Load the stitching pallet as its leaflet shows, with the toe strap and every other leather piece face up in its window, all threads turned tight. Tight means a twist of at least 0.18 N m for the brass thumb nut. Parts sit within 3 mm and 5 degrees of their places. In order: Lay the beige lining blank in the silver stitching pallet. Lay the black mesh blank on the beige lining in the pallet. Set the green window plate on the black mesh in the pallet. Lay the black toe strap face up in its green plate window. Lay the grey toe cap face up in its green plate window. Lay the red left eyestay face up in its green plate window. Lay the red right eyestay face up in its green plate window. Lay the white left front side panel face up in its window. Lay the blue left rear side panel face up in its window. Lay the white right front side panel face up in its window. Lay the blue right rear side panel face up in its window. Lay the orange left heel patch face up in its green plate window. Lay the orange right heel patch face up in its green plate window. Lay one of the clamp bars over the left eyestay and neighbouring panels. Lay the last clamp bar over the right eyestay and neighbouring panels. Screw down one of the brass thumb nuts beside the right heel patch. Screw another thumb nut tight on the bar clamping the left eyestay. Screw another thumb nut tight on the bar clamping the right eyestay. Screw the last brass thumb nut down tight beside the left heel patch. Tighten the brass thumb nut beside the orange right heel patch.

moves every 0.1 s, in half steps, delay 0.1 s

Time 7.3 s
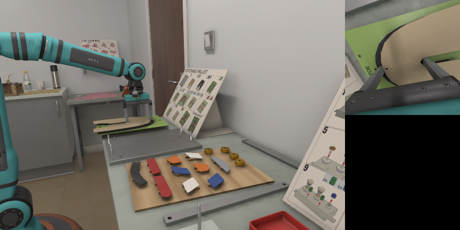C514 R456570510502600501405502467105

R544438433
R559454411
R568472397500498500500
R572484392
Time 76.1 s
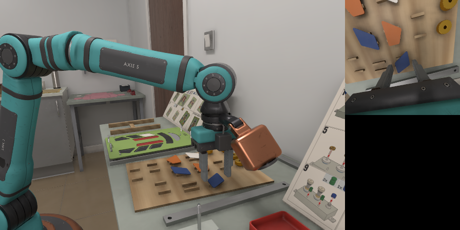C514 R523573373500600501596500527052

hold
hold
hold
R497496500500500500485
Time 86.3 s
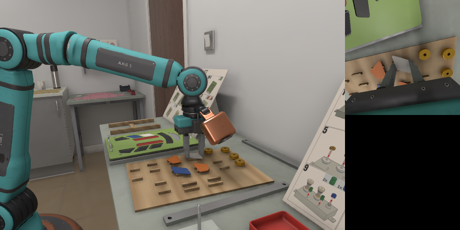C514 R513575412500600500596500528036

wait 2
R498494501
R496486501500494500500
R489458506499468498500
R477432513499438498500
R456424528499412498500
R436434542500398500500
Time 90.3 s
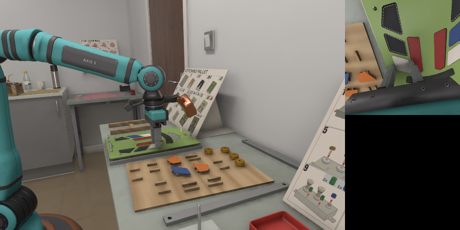C514 R482573433500600500465500594037

hold
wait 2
R499482498500506500500
R501466494500516500500
R510448471500542500500
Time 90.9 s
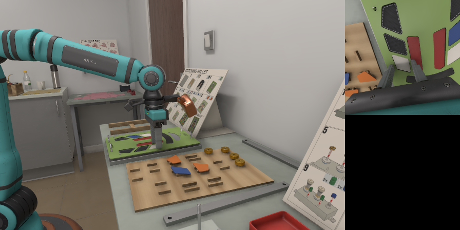C514 R483572432500600500467500594046

R521440447500570500500
R534446418500592500500
R542460400500602500500
R546476389499606498500
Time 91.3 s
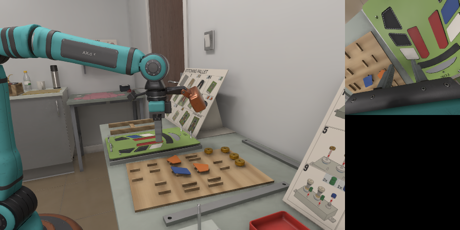C514 R486563424500600500505500600046

R548486385499608498500
R547496384497608500500
R547504384498608501500
R548516388498606501500
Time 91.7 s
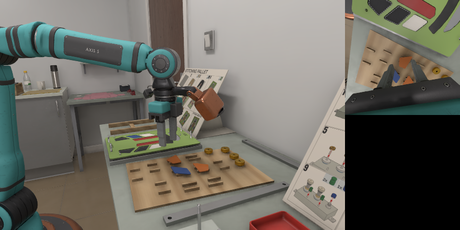C514 R495561405500600501561499579046

R543526398497600500500
R530534423497580500500
R518536452497556500500
R508526478499530498500
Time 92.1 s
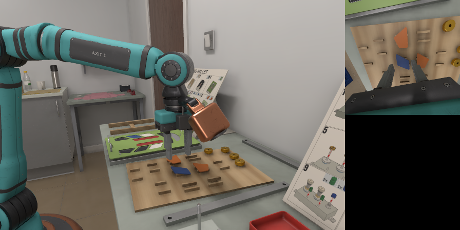C514 R501566390500600501593500537046

R501514492499514498500
hold
hold
hold
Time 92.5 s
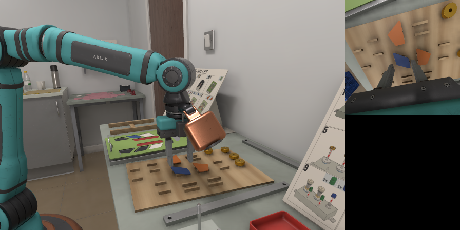C514 R502569388500600500596500528046

R499510498500500500506
R499522498
R499530498
R498528501
R496520501
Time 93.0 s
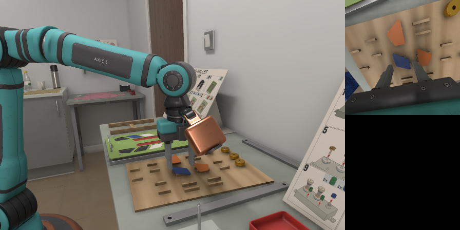C514 R502572388500600500596500528052

R496510501
R497504500
hold
hold
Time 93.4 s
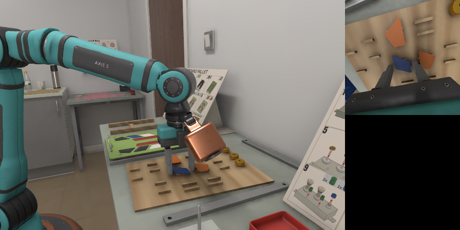C514 R502574388500600500596500528052

hold
hold
R498494501
hold
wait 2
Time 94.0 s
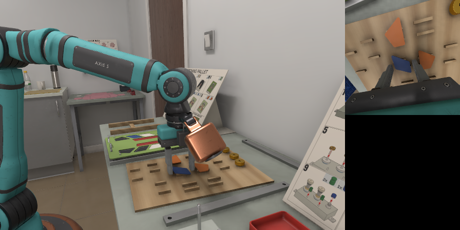C514 R502574388500600500596500528052

R497498500
hold
hold
R497496500
hold
hold
R497498500
hold
hold
R498498501500500500485
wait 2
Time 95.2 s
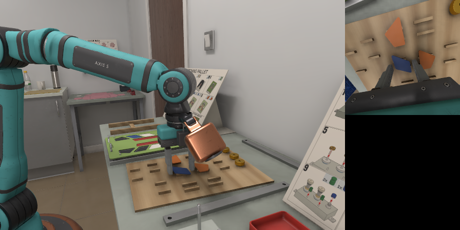C514 R502575388500600500596500528051

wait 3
R497492500
R494482502500494500500
R484454516500468500500
R470428535500438500500
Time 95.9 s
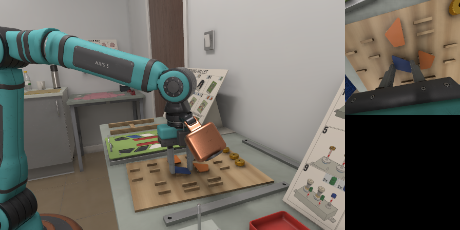C514 R502574388500600500596500528040

R450424562500412500500
R432438584500398500500
R419462600500390500500
R413478608502388499500
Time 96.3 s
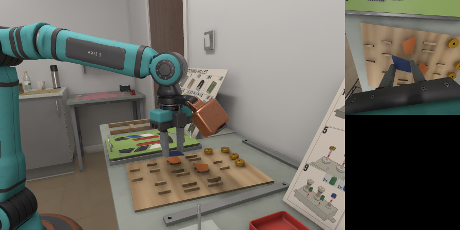C514 R496564396500600500576501565040

R410492610503388500500
R410502610503388500500
R413516605501390502500
R419530597501396502500
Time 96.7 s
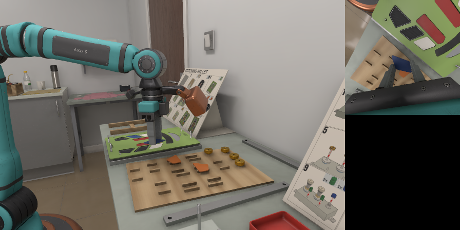C514 R482561414500600499522501598040

R440538572503418500500
R462540545503442500500
R481530521503468500500
hold
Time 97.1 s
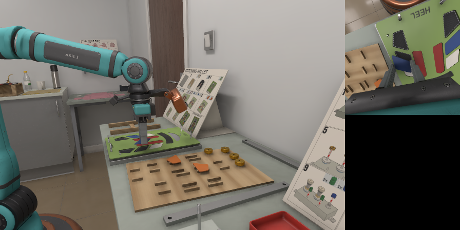C514 R472567427500600500472500596040

R495506504500494500500
hold
hold
hold
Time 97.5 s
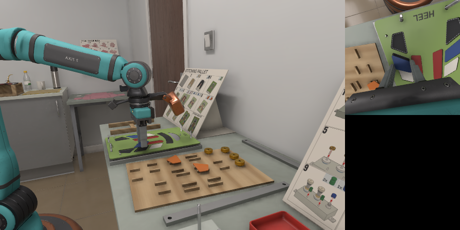C514 R471569428500600500465500594040

R497506500
R496512501
R496516501
R496512501
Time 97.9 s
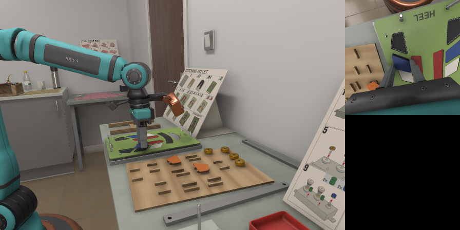C514 R471570428500600500465500594040

R497508500
R497506500
hold
hold
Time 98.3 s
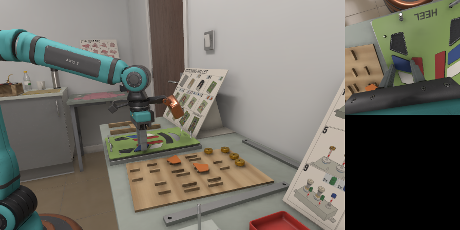C514 R471572428500600500465500594040

hold
hold
R497496500500500500510
hold
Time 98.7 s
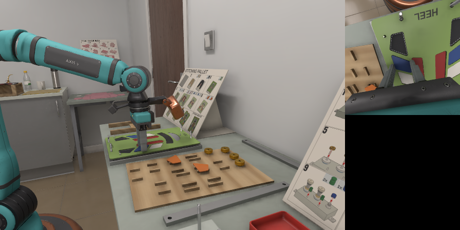C514 R471573428500600500465500594040

hold
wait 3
R498486501500494500500
R500470500500486500500
R511452491500462500500
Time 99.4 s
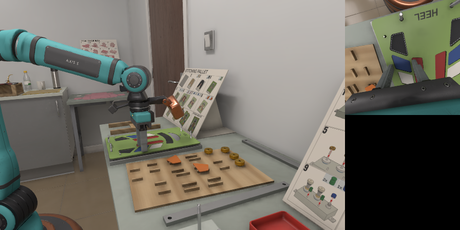C514 R471572428500600500465500594050

R522442479500438500500
R542446466500416500500
R556458454500406500500
R565472447500404500500
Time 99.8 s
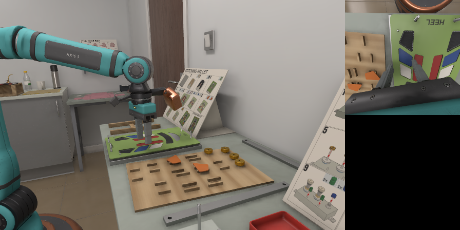C514 R474564425500600500439500579050

R570486443500402500500
R570494443500402500500
R570504443500402500500
R565518447500404500500
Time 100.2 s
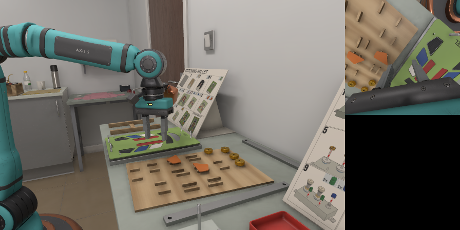C514 R485561416500600500407500535050

R557530450500410500500
R540534464500428500500
R522534479500448500500
hold
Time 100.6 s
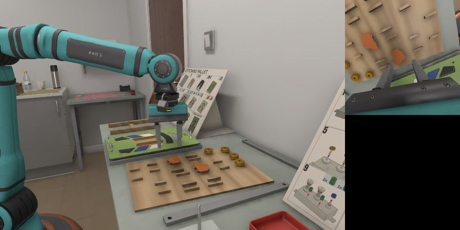C514 R495566408500600501401500485050

R502510499
R500502500499496498500
hold
R497498500
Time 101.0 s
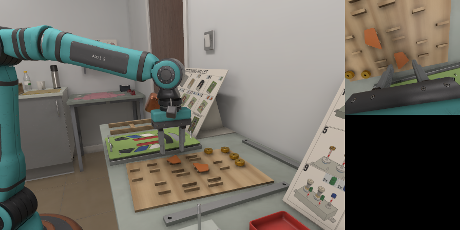C514 R496568407500600500404500473050

hold
R497504500
R496516501
R496526501
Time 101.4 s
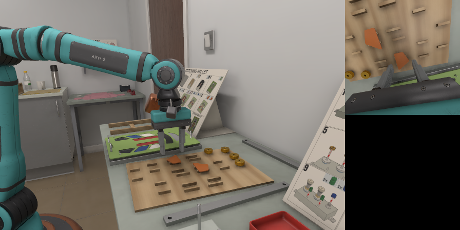C514 R496569407500600500404500473050

R496528501
R497522500
R497514500500500500500
R497508500
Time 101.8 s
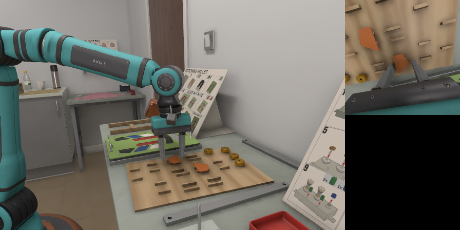C514 R496574407500600500404500473050

hold
hold
hold
R498498501500500500485
hold
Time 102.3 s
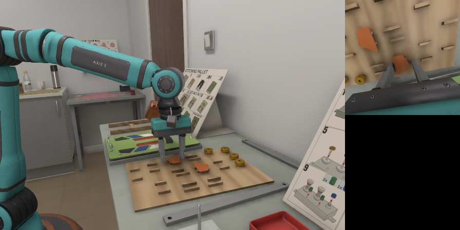C514 R496575407500600500404500473050

hold
R497498500
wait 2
R497490500
R495478504500504500500
R480450519500526500500
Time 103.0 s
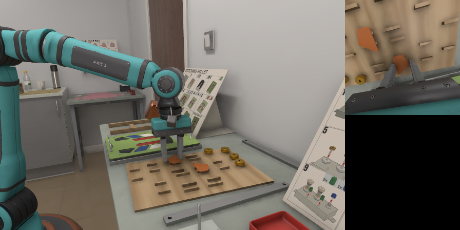C514 R496574407500600500404500473038

R459424539500550500500
R431424564500570500500
R410440586500580500500
R396466601500584500500
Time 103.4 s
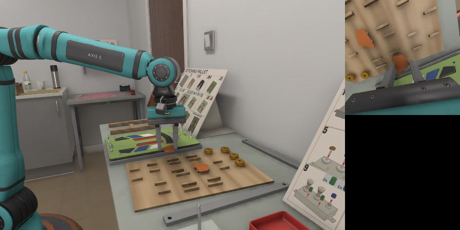C514 R491565412500600500400500494038

R390482606500584500500
R389492607502584499500
R387496608502584499500
R387500608502586499500
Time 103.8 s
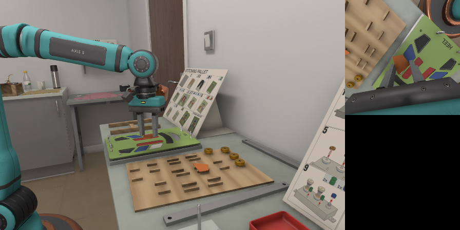C514 R475561429500600500409500541038

R387504608500586500500
R392516604500584500500
R401528597502580499500
R426538571503564500500
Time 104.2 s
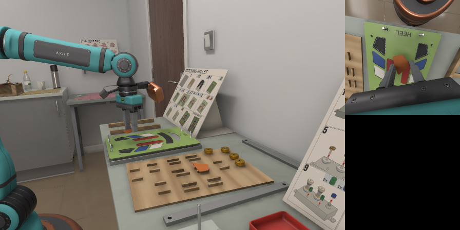C514 R457562446500600499438501579038

R453542544503546500500
R478532521
hold
hold
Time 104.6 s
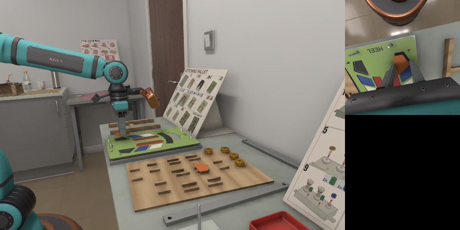C514 R447569456500600500465500594038

R497498500
hold
hold
R499506498
R499512498
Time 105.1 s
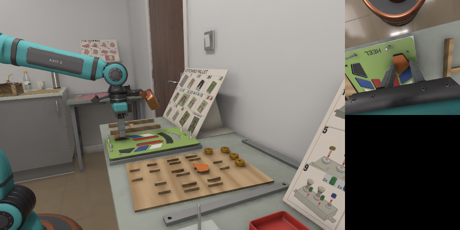C514 R447569456500600500466500594038

R499516498
R499514498
R497510500
R497506500
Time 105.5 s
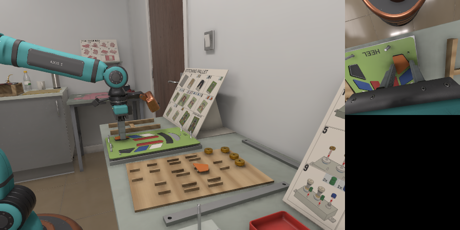C514 R447572456500600500466500594038

hold
hold
hold
R499498498500502500510
hold
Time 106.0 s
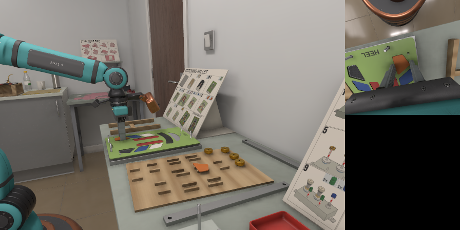C514 R447573456500600500466500594038

hold
hold
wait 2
R499482498499496498500
R505464493500490500500
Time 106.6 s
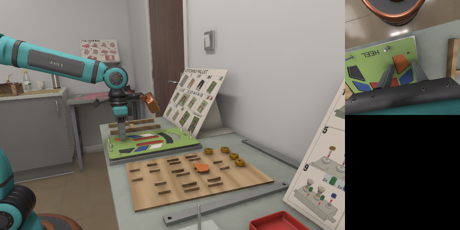C514 R447573456500600500467500594048

R527444476500474500500
R553438451500458500500
R581448428500446500500
R595464414500440500500
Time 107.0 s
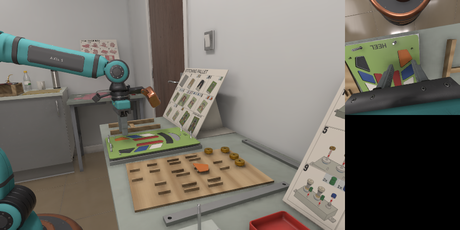C514 R451566453500600500456500590048

R603480405500438500500
R606490402500438500500
R608494401499438498500
R608498401499438498500
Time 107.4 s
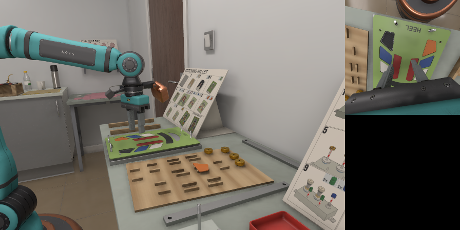C514 R467561438500600501428499569048

R608498401499436498500
R608498401499436498500
R608498401499436498500
R608498401497438500500
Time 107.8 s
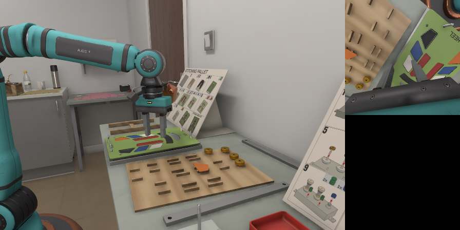C514 R485561422500600501408500539048

R606500402497438500500
R606504402498438501500
R603514405500438500500
R597526413500442500500
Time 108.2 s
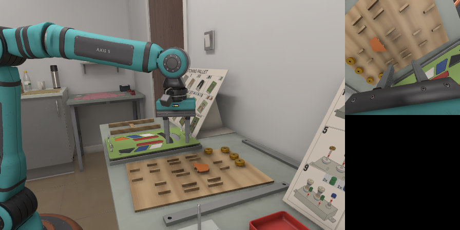C514 R503561406500600500400500505048

R570536434499454498500
R542538460499468498500
R518526480499482498500
R505512493
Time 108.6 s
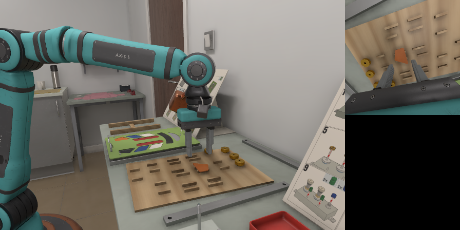C514 R516567394499600501403500476048

hold
hold
hold
hold
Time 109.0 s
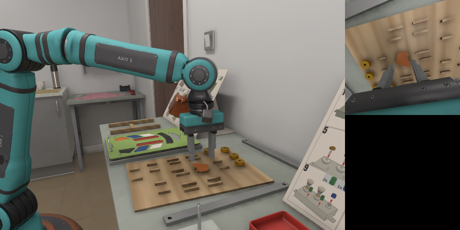C514 R517569393500600500404500473048

R497510500500500500503
R498522501
R498528501
R498526501
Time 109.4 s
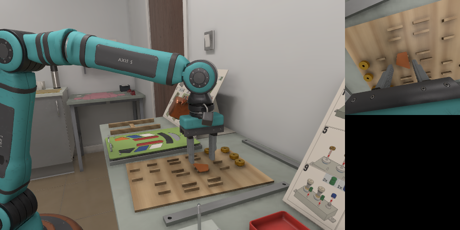C514 R517571393500600500404500473051

R497518500
R497512500
hold
hold
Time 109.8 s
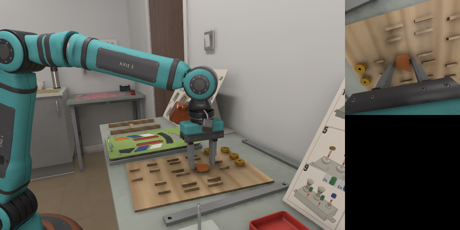C514 R517574393500600500404500473051

hold
hold
R497496500500498500484
hold
hold
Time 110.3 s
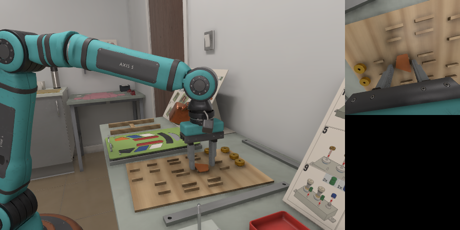C514 R517575393499600500404500472039

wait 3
R498492501499502498500
R494484502499504498500
R478454511499524498500
R455426521499548498500
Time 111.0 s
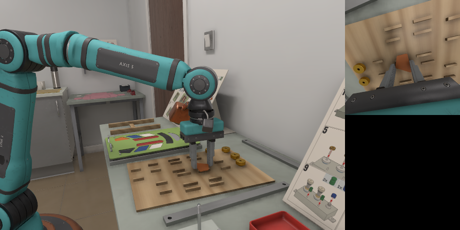C514 R517574393500600500404500473038

R424422539500568500500
R397436551500580500500
R379462561500584500500
R370478565500586500500
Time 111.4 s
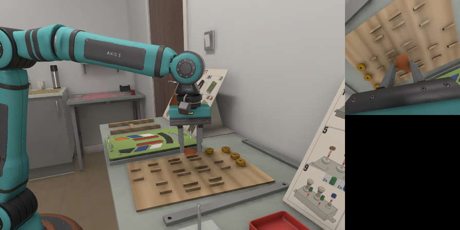C514 R507564399500600500400500505038

R367488568500586500500
R366494566500586500500
R366500566502586499500
R367504568502586499500
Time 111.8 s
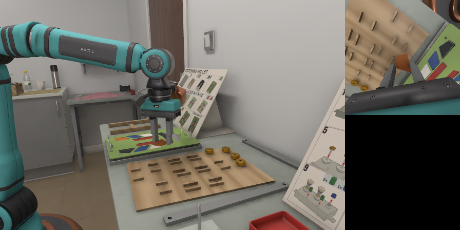C514 R487561409500600499414500551038

R370516565502584499500
R382528561500580500500
R412538544500564500500
R445540527500546500500
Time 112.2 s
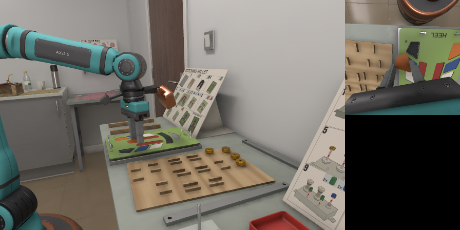C514 R466563420500600499447501585038

R473530512
R488516505501512502500
hold
hold
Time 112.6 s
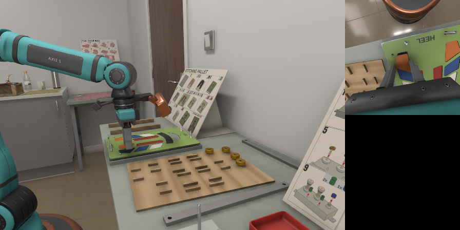C514 R459569424500600499466500594038

hold
R499506498
R499512498
R499516498
